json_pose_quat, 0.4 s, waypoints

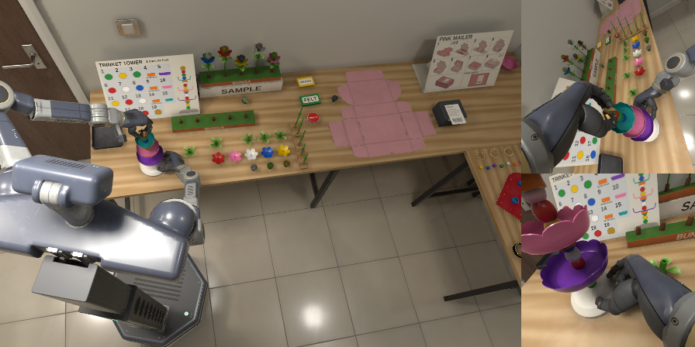R 505 29 34, -4 77 -64, 100 7 1, 29, tips 18 17 124, 16 78 125, 6 44 72, -9 41 64, -22 39 58. L 503 67 298, 0 0 -100, -70 71 1, 20, tips 18 -32 123, 23 -65 124, 6 -67 124, -10 -41 57, -22 -41 52. Base. Camera -198 -405 1685, 41 -1 -91, 17 -98 8
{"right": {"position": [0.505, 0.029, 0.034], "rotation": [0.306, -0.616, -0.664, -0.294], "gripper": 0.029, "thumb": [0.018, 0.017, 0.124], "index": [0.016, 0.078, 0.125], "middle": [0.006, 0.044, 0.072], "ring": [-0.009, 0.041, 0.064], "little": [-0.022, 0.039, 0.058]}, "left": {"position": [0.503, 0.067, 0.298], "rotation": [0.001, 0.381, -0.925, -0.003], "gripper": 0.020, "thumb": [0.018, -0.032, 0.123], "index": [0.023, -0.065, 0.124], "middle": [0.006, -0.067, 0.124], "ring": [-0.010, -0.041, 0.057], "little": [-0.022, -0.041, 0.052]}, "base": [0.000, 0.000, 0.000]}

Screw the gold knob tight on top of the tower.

{"right": {"position": [0.502, 0.029, 0.029], "rotation": [0.307, -0.617, -0.665, -0.288], "gripper": 0.030, "thumb": [0.015, 0.015, 0.124], "index": [0.015, 0.078, 0.125]}, "left": {"position": [0.504, 0.067, 0.298], "rotation": [0.000, 0.227, -0.974, -0.002], "gripper": 0.004, "thumb": [0.016, -0.058, 0.112], "index": [0.022, -0.053, 0.120], "middle": [0.006, -0.054, 0.119], "ring": [-0.010, -0.044, 0.055], "little": [-0.021, -0.041, 0.052]}}
